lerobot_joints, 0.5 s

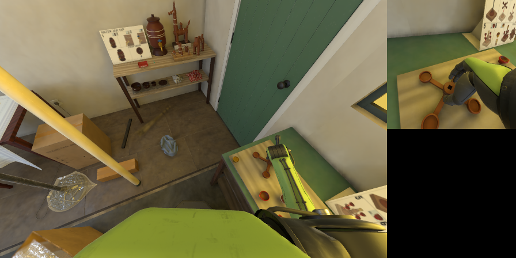R joints -5 32 96 -89 123, 402 -445 876, 35 3 -94, -38 -91 -17, 47, tips 15 16 124, 24 78 125, 6 79 126, -10 40 66. Torso joints 841. Base. Camera 121 2 1584, 56 2 -83, 3 -100 0
{"j1.pos": -4.6, "j2.pos": 31.9, "j3.pos": 96.0, "j4.pos": -89.1, "j5.pos": 123.4, "grip.pos": 49, "thumb_x.pos": 15.0, "thumb_y.pos": 16.4, "thumb_z.pos": 124.3, "index_x.pos": 23.6, "index_y.pos": 78.2, "index_z.pos": 125.3, "middle_x.pos": 6.0, "middle_y.pos": 78.6, "middle_z.pos": 125.8, "ring_x.pos": -10.2, "ring_y.pos": 40.2, "ring_z.pos": 66.0, "t1.pos": 840.8, "forward.pos": 0.0, "left.pos": 0.0, "turn_left.pos": 0.0}

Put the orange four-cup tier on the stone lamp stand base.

{"j1.pos": -4.9, "j2.pos": 31.6, "j3.pos": 94.7, "j4.pos": -87.2, "j5.pos": 123.0, "grip.pos": 50, "thumb_x.pos": 15.1, "thumb_y.pos": 15.6, "thumb_z.pos": 124.3, "index_x.pos": 23.5, "index_y.pos": 78.8, "index_z.pos": 125.5, "middle_x.pos": 6.0, "middle_y.pos": 78.6, "middle_z.pos": 125.9, "ring_x.pos": -10.2, "ring_y.pos": 40.2, "ring_z.pos": 66.2, "t1.pos": 840.8, "forward.pos": 0.0, "left.pos": 0.0, "turn_left.pos": 0.0}
